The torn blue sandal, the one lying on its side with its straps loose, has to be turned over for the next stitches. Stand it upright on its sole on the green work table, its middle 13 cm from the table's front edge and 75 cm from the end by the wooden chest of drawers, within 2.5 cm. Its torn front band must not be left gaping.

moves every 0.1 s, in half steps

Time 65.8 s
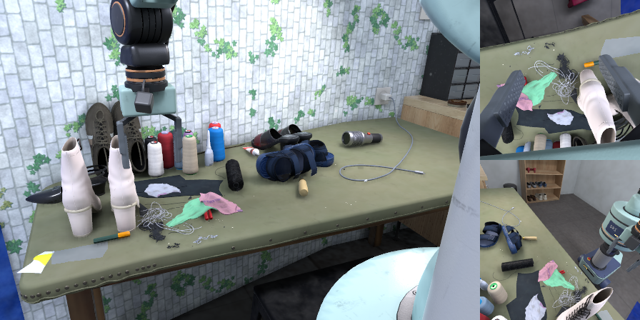C521 R466559401500600500407500463080e512435348

R500500500500500500460
R512500511500500500460
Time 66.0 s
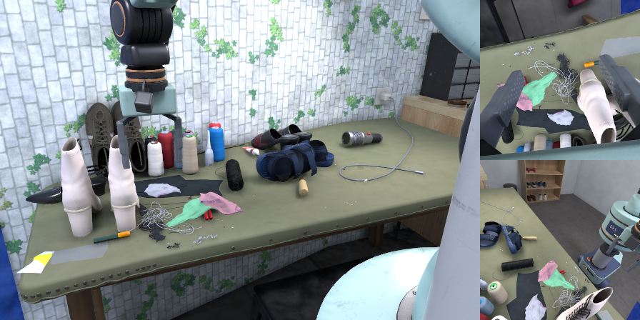C521 R466559401500600500407500463080e512435348

R529504530501498502460
R553508557504496502460
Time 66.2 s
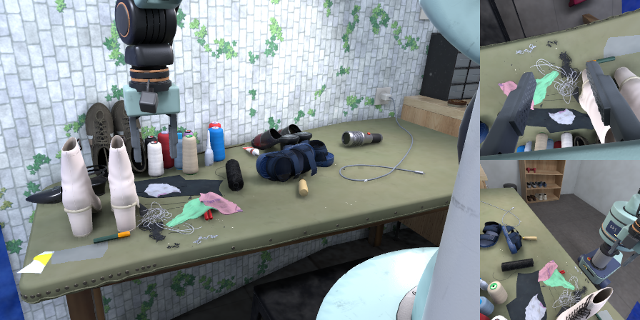C521 R467559403500600500407500463052e512436349

R573512582508494504471
R585516596512492506500
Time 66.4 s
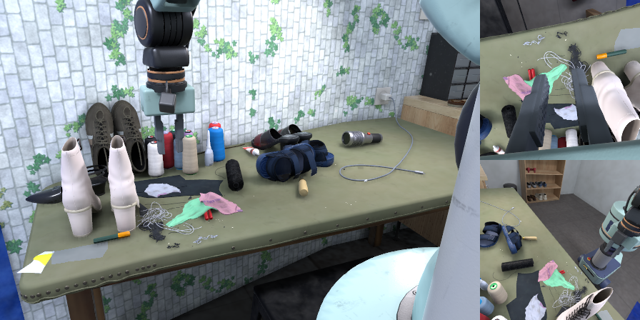C521 R474561411499600502408500461023e515436352

R591520604516488508500
R594524604519486508500
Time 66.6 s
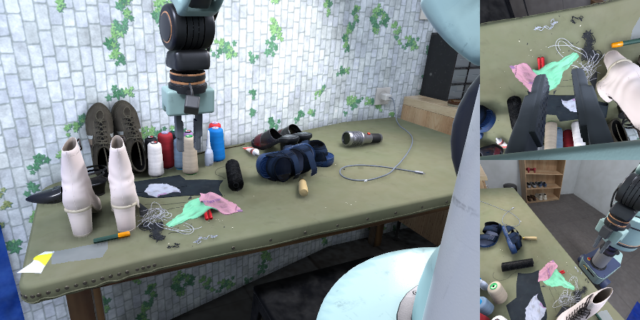C521 R482562419496600507409499458023e519437356

R592526606520486509500
R591528604520486509500
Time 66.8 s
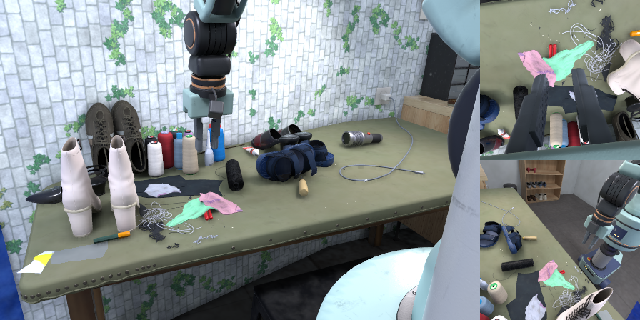C521 R489565428493599512411500454023e523438360

R589528605520486509500
R589530605522486508500
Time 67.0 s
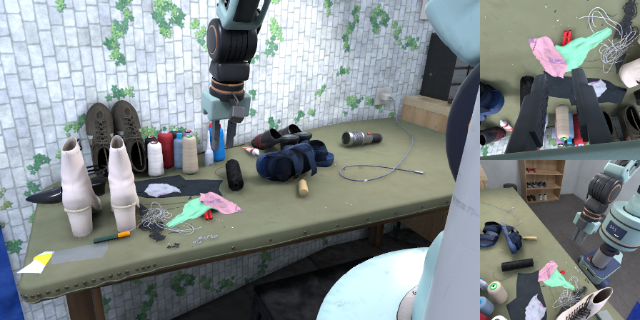C521 R497567437490598517413500451023e529439365

R588534604522486508500
R586536605522484508500
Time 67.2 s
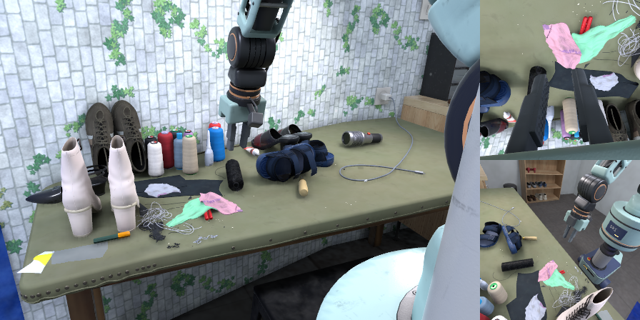C521 R504570445487597523415501447023e534442370

R585538603522484511500
R585538603523484510500
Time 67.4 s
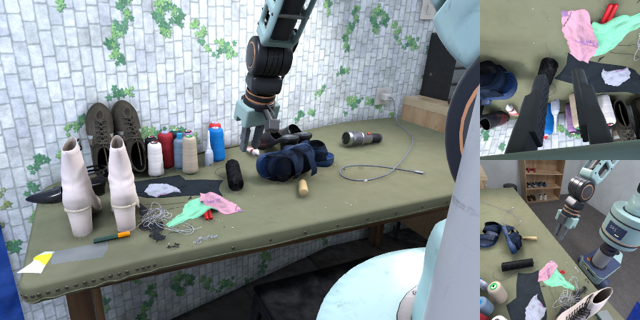C521 R511573454484595528418502443023e542446375

R584540605524484511500
R581544604526482510500
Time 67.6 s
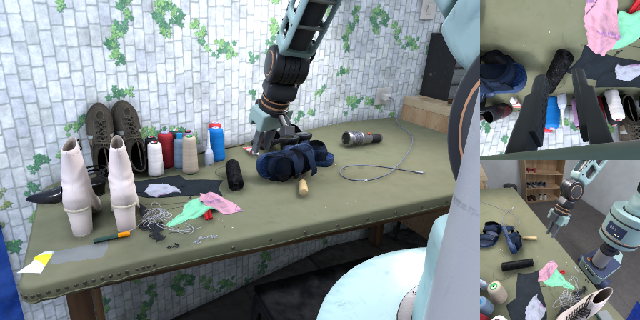C521 R518577462480592533420504440023e550450381

R578548604527480512500
R574550602530478515500
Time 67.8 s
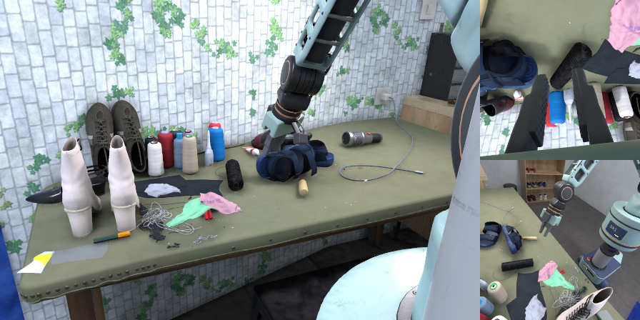C521 R524581471475589539424506436023e560457386

R567552600534476517500
R554550587532478515500
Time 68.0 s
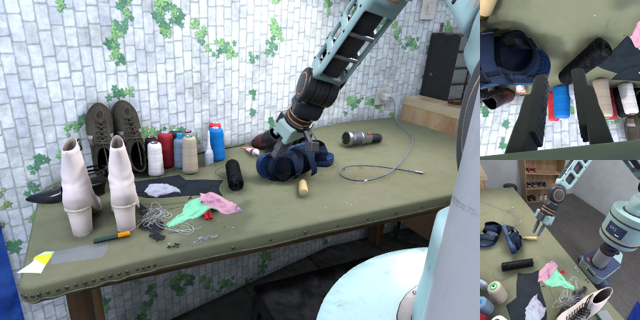C521 R530585479468584544428509431023e573466390

R536546571528480513500
R516532546520486509500
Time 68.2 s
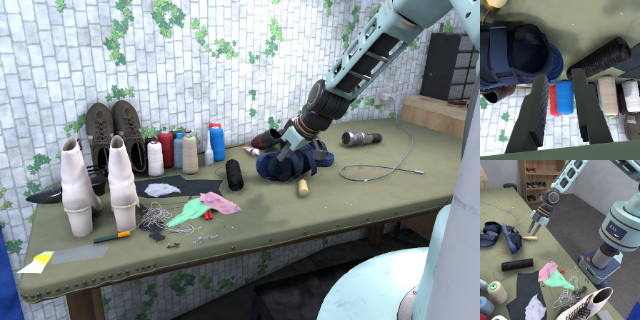C521 R532588484464580548431512429023e583475392

R506518523
hold
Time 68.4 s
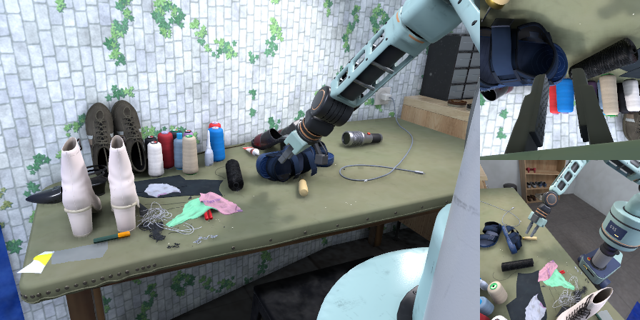C521 R533590487461577550433513427023e588481393

hold
hold
R499500498
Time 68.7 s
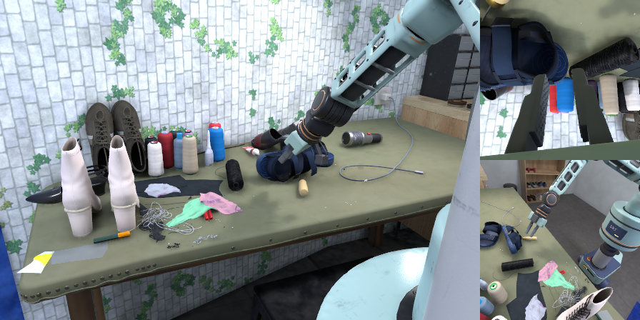C521 R533591487460577551433513427023e589482393

hold
R498500497
hold
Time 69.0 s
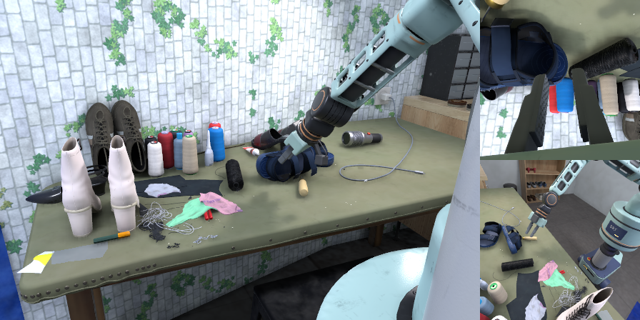C521 R533591487460577551433513427023e589482393

hold
hold
R498500501
